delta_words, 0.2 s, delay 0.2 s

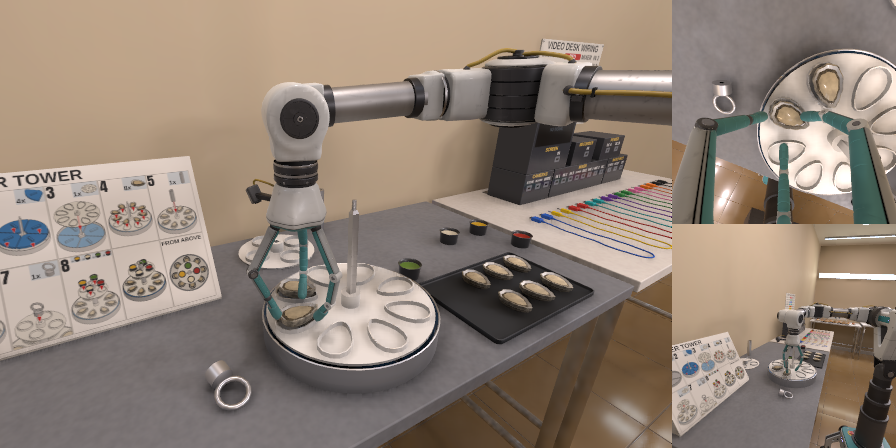R -53 343 485, 0 100 1, 89 0 46, 57, tips 0 -35 200, 30 18 199, -30 17 200. Base. Camera 1253, 1 38 92, 100 -1 0

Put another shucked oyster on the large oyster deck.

R right 104 up 17 near 43 ccw 5 open 1t500500500i500500500m500500500 B500500500
